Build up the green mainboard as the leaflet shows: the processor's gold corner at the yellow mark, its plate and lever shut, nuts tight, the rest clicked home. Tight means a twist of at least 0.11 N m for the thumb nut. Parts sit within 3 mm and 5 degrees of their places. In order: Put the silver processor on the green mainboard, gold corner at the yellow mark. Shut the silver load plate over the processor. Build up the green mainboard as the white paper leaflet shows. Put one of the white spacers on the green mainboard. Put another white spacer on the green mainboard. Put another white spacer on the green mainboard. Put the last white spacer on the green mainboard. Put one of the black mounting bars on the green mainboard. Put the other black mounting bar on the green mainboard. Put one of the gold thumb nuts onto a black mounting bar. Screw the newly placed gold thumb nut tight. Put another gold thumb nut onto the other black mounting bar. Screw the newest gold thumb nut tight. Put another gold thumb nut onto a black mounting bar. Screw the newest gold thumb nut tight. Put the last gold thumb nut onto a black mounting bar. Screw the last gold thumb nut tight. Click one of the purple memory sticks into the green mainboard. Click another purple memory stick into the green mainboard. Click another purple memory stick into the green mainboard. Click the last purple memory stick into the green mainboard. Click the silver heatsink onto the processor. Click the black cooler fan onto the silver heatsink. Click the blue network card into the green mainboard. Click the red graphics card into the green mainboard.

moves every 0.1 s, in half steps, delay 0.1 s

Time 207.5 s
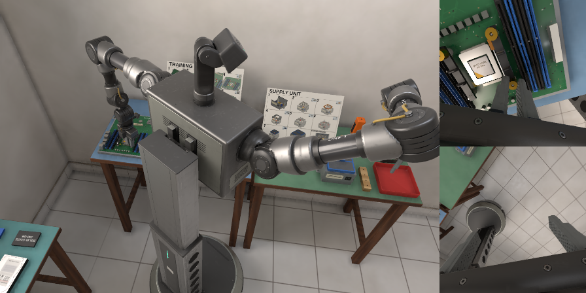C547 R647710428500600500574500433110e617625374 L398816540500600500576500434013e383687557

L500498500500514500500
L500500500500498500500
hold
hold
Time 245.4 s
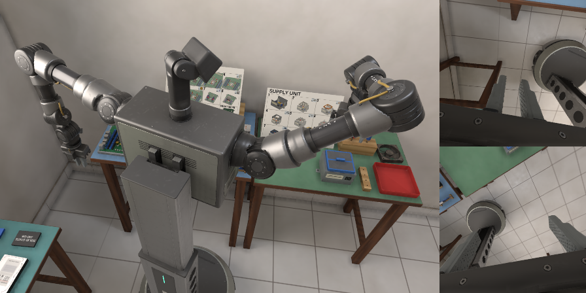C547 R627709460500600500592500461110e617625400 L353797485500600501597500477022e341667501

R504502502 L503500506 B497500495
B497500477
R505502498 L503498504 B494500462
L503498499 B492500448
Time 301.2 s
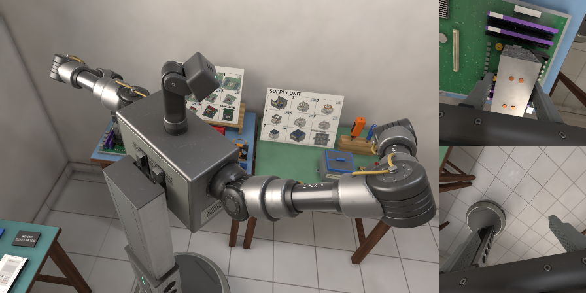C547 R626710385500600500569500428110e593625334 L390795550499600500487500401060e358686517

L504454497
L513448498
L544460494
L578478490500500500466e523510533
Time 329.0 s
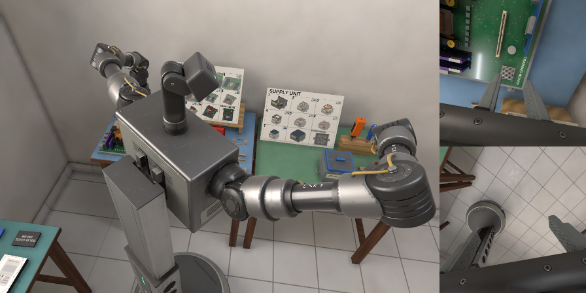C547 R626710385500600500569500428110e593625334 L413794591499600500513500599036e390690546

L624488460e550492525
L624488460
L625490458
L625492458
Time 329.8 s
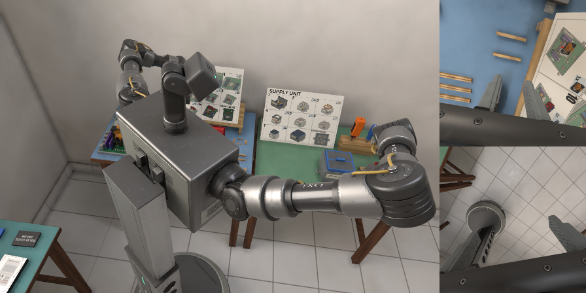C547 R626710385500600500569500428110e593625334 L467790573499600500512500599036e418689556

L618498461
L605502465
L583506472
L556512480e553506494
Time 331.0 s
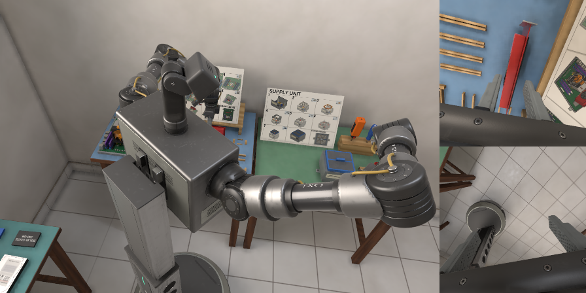C547 R626710385500600500569500428110e593625334 L502794562500600500513500599036e450694557

L501516498
L499532497
L499536497
L500534500
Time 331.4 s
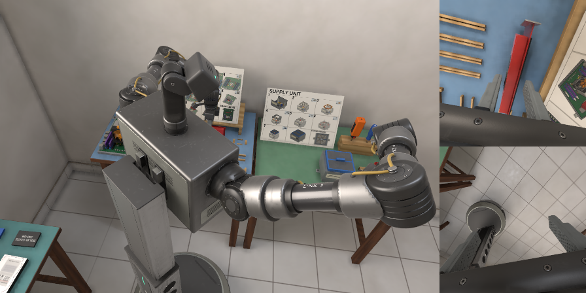C547 R626710385500600500569500428110e593625334 L502798562500600500512500599036e451697556

L500528500
L500520500
L500510500
L500504500
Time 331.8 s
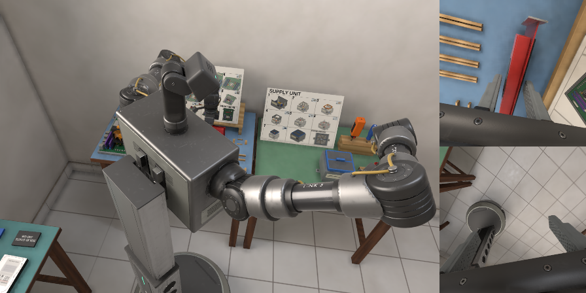C547 R626710385500600500569500428110e593625334 L502804562499600499513501599036e452701555

hold
hold
L500500500500500500464
hold
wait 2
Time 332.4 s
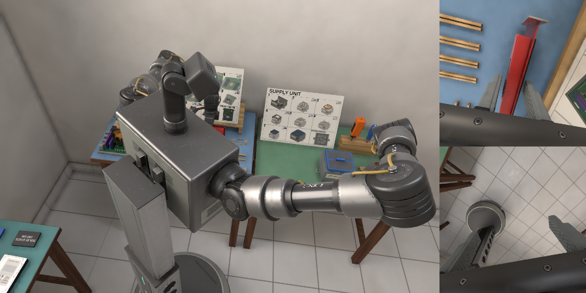C547 R626710385500600500569500428110e593625334 L502804562500600500513500599035e452701555

hold
hold
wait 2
L500484500
L498468499
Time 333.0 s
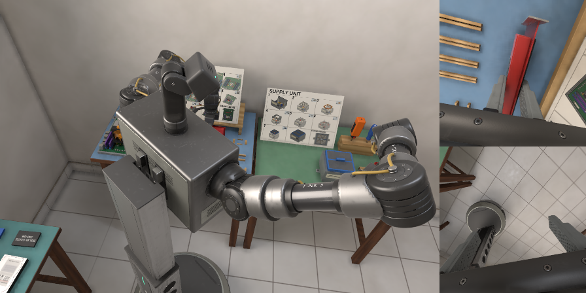C547 R626710385500600500569500428110e593625334 L502804562500600500512500599022e452701555

L486458501
L466458504
L434464512e431468511
L403472521e405472508
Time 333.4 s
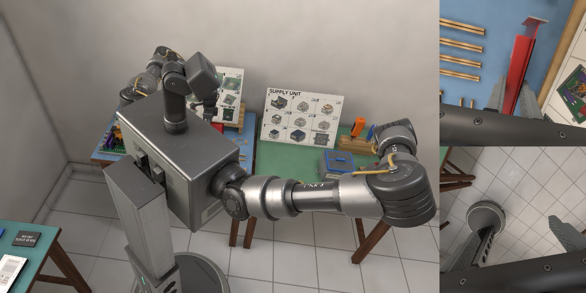C547 R627710385499600500569500428110e593625334 L499797562500600500513500599022e447696557

L383480524e390478502
L374484523e387482494
L374488523e383484485
L374488523e389482479
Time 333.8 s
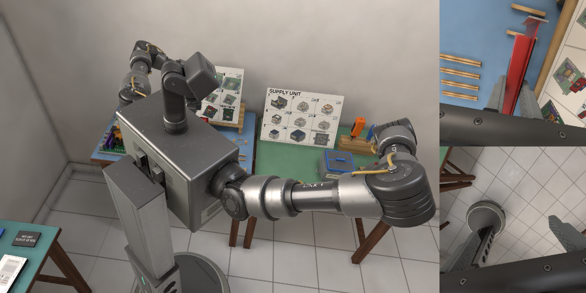C547 R626710386500600500569500428110e593625334 L475792567500600500513500599022e425691557

L377490523
L376490524
L377490523
L376492524
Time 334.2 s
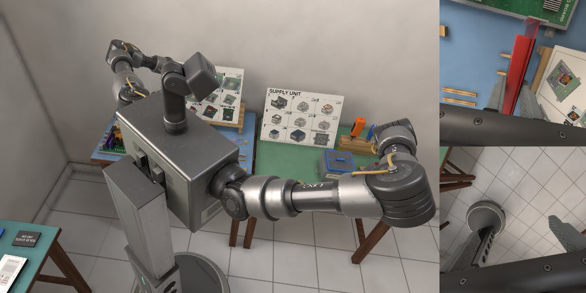C547 R626710385500600500569501428110e593625334 L448790572500600500513500599022e401688551

L374494523
L374494523
L379494523
L384498522
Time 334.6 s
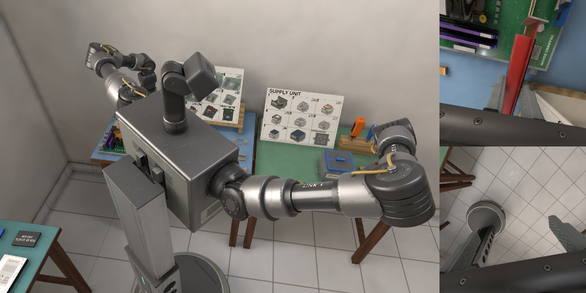C547 R626710385500600500569500428110e593625334 L420789577500600500513500599022e383687541

L399504519
L417508515
L449514511
L472520505
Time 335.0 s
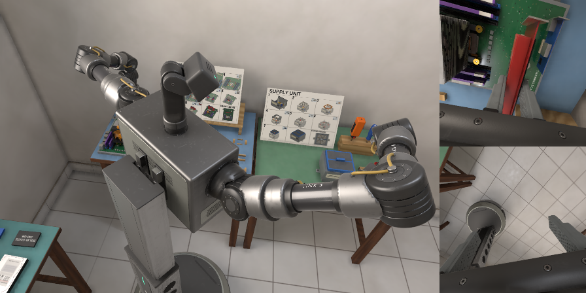C547 R626710385500600500569500428110e593625334 L398790582500600500513500599022e375687536

L490518502
L498512499
L500508500
L500504500
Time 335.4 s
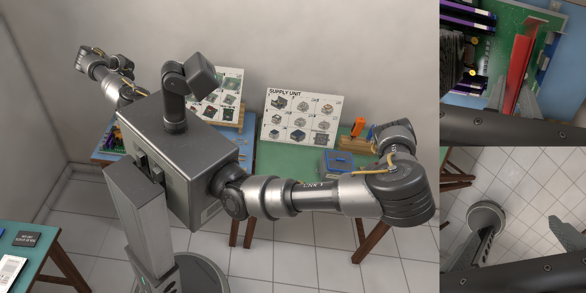C547 R626710386500600500569500428110e593625334 L394794582500600500513500599022e376688536

hold
hold
hold
L501500498
L503502499
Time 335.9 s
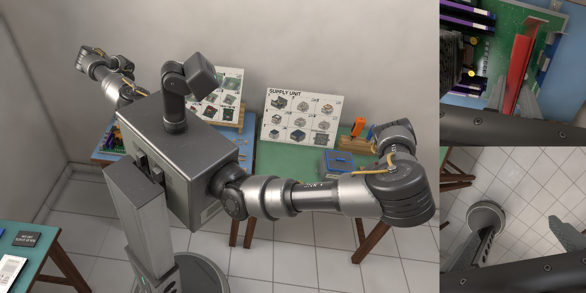C547 R626710385500600500569500428110e593625334 L394795582500600500513500599022e377688537

L501504498
L501504498
L500504500
L500506500
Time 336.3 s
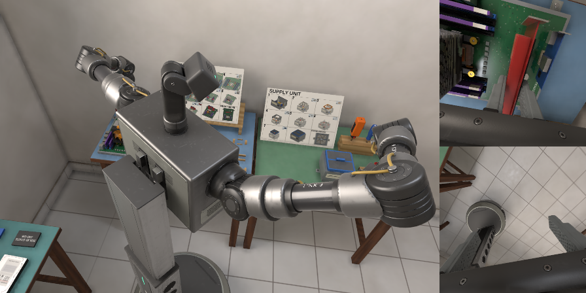C547 R626710385500600500569500428110e593625334 L394796582500600500513500599022e377688537

L501506498
L501504498
L501504498
L500506500
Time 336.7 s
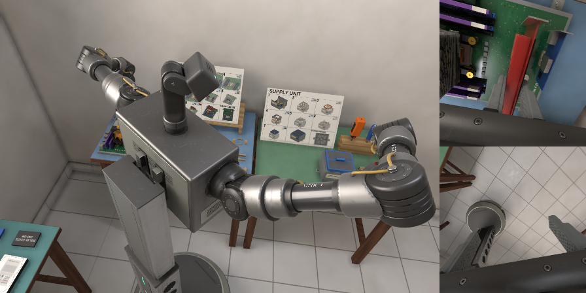C547 R626710385500600500569500428110e593625334 L394798582500600500513500599022e378689537

L500506500
L500506500
L500506500
L500510500
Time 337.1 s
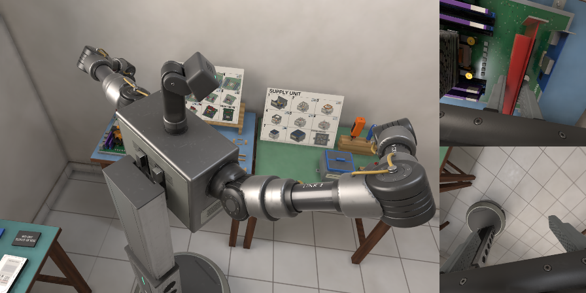C547 R626710385500600500569500428110e593625334 L394799582500600500513500599022e379689538

L500512500
L500514500
hold
hold
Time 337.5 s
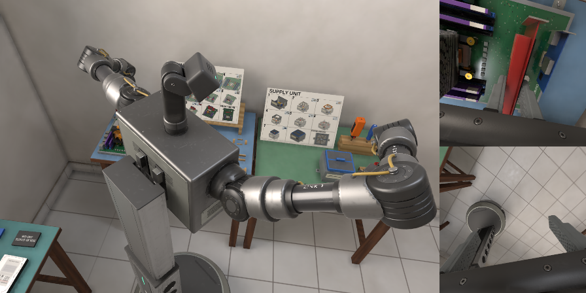C547 R626710385500600500569501428110e593625334 L394799582500600500512500599022e379689538

L500506500
L500500500
L500498500
hold
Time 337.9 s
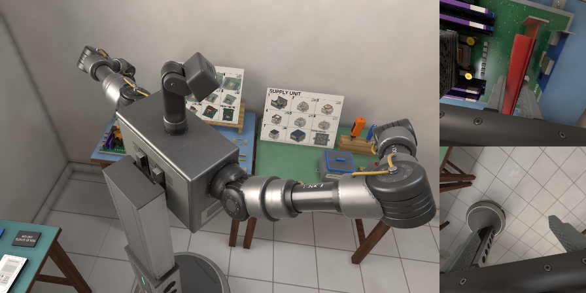C547 R626710385500600500569500428110e593625334 L394799582500600500512500599022e378689538

hold
hold
hold
L500498500500500500511
hold
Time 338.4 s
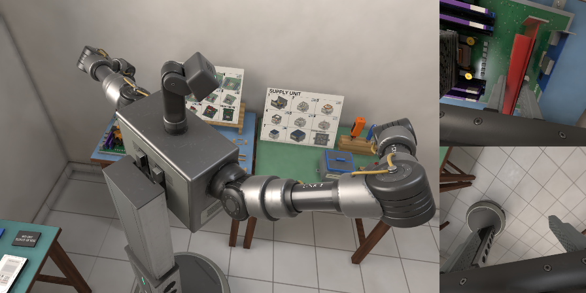C547 R626710385500600500569500428110e593625334 L394799582500600500512500599022e378689538

hold
hold
hold
hold
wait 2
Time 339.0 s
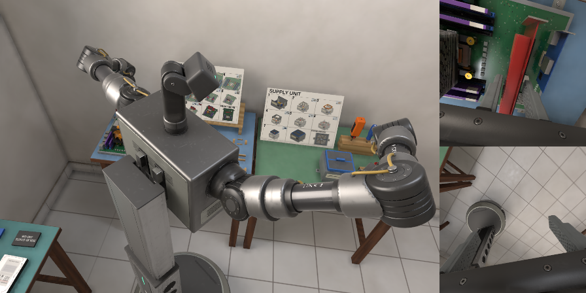C547 R626710385500600500569500428110e593625334 L394799582500600500512500599033e378689538

L500496500
L500486500
L501472498
L501454498
L500440500
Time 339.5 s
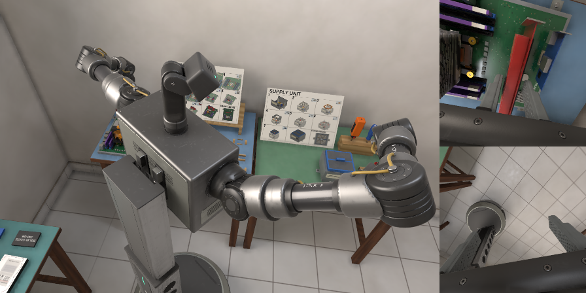C547 R626710385500600500569500428110e593625334 L394796582500600500512500599033e377688537

L500432500
L500432500
L500444500
L500460500
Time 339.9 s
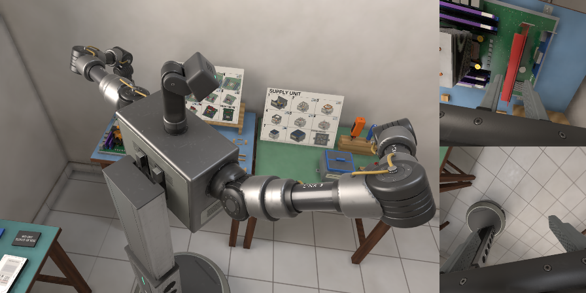C547 R626710385500600500569500428110e593625334 L394782582500600501512500599033e372685532

L500474500
L500482500
Re500500500 L500488500e497506496
L500492500
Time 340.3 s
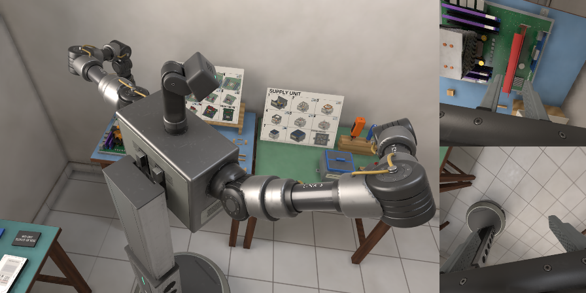C547 R626710385500600500569500428110e593625334 L394775582500600500512500599033e370685531

hold
hold
hold
hold
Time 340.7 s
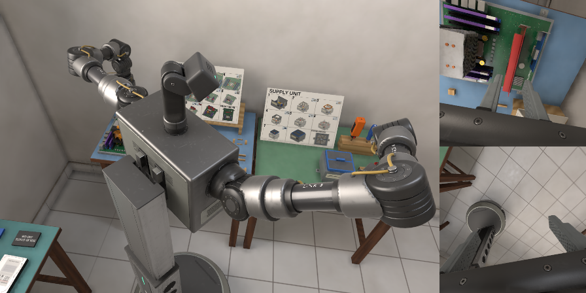C547 R626710385500600500569500428110e593625334 L394774582500600500512500599033e370685531

hold
hold
hold
hold
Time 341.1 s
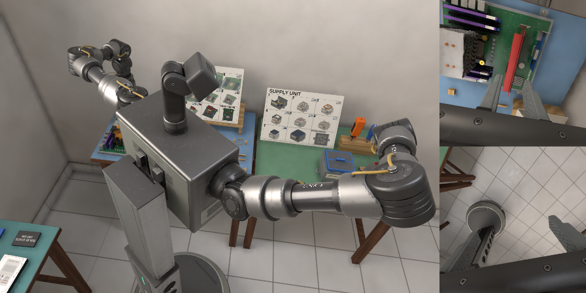C547 R626710385500600500569500428110e593625334 L394774582500600500512500599033e370685531

hold
hold
hold
hold
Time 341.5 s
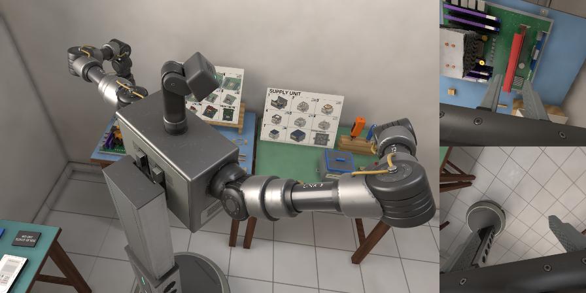C547 R626710385500600500569500428110e593625334 L394774582500600500512500599033e370685531

done
